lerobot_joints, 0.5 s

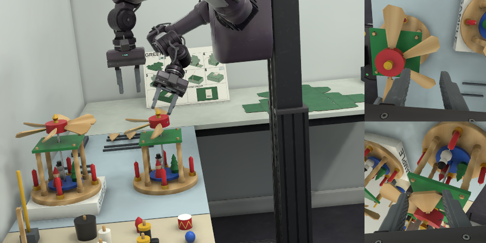R joints 63 26 -91 127 -44 -50 61, 334 125 219, 38 60 -71, -89 2 -46, 46. L joints 135 56 -128 118 -80 21 56, 421 268 322, 0 0 -100, 100 -1 0, 40. Torso joints 783. Base. Camera 290 1902 649, -1 -96 -26, -100 3 -9
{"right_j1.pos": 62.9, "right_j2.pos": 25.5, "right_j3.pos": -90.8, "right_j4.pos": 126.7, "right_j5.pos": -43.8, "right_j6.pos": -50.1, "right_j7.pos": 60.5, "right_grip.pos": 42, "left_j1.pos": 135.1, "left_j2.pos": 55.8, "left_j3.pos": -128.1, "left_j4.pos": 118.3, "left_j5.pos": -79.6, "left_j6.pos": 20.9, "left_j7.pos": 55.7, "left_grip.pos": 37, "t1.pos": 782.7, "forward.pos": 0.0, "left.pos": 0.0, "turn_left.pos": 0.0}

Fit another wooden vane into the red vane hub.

{"right_j1.pos": 62.7, "right_j2.pos": 24.2, "right_j3.pos": -90.6, "right_j4.pos": 125.8, "right_j5.pos": -44.2, "right_j6.pos": -50.5, "right_j7.pos": 60.9, "right_grip.pos": 32, "left_j1.pos": 135.0, "left_j2.pos": 55.8, "left_j3.pos": -128.1, "left_j4.pos": 118.3, "left_j5.pos": -79.6, "left_j6.pos": 20.9, "left_j7.pos": 55.6, "left_grip.pos": 37, "t1.pos": 782.7, "forward.pos": 0.0, "left.pos": 0.1, "turn_left.pos": 0.0}
